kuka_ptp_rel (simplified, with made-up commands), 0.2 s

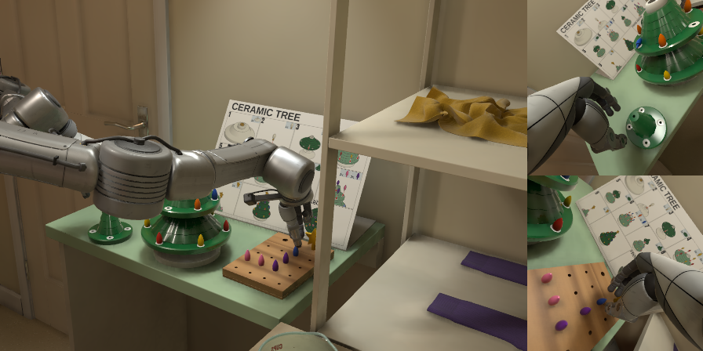R joints 62 53 -65 68 98 -39 -41, 814 -323 67, 21 -5 -98, 57 82 8, 19, tips 16 33 134, 25 68 136, 7 68 136, -11 43 71. L joints 58 39 -77 134 26 -101 99, 515 46 109, 1 0 -100, -100 0 -1, 44, tips 14 -21 134, 25 -81 135, 7 -81 135, -11 -44 71. Torso joints 828. Base. Camera 86 -1229 655, 54 76 -36, 82 -57 2

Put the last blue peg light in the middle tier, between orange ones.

R: PTP_REL {A1 -1.36, A2 -0.75, A3 0.23, A4 -0.44, A5 -0.64, A6 1.74, A7 -0.18}
